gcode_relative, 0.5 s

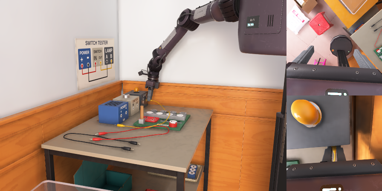R 219 -789 49, 13 -11 -99, -65 -76 0, 11. L 487 202 523, 0 0 -100, 0 -100 0, 110. Base. Camera 814 724 413, -34 -92 -21, -94 34 0

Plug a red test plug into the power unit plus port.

T1 G91 G1 X-1.6 Y1.7 Z13.7 A-0.1 B-0.4 C0.0 S34.1
